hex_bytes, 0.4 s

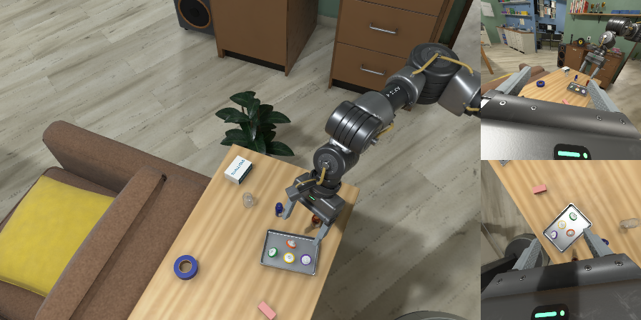R 73 897 414, -32 90 -30, -69 0 73, 83. L -31 743 61, -20 7 98, 97 13 19, 110. Camera 1033, -7 83 56, 100 8 0

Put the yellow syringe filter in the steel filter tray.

done
